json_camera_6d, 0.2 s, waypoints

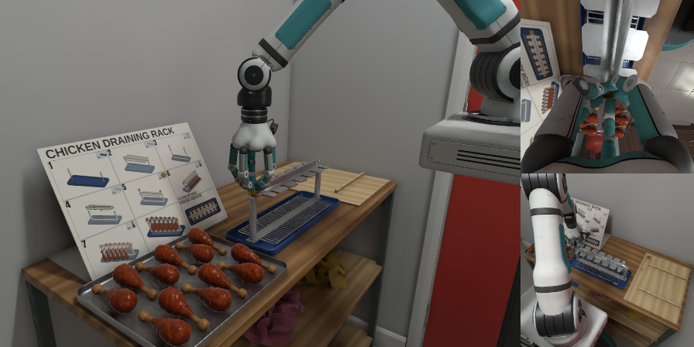R -17 25 877, -2 95 30, 13 30 -94, 16, tips 0 -13 145, 14 -11 145, 15 10 145, -6 16 145, -17 -1 145. Base. Camera 1234, 2 -95 -30
{"arm": {"position": [-0.017, 0.025, 0.877], "rotation": [0.992, -0.019, 0.126, 0.126, 0.305, -0.944], "gripper": 0.016, "thumb": [0.000, -0.013, 0.145], "index": [0.014, -0.011, 0.145], "middle": [0.015, 0.010, 0.145], "ring": [-0.006, 0.016, 0.145], "little": [-0.017, -0.001, 0.145]}, "base": [0.000, 0.000, 0.000]}

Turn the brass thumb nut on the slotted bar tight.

{"arm": {"position": [-0.016, 0.029, 0.877], "rotation": [0.736, 0.215, -0.641, -0.676, 0.213, -0.705], "gripper": 0.002, "thumb": [0.000, -0.006, 0.141], "index": [0.003, -0.001, 0.138], "middle": [0.002, 0.003, 0.138], "ring": [-0.002, 0.004, 0.138], "little": [-0.004, -0.001, 0.138]}, "base": [-0.001, 0.000, 0.000]}
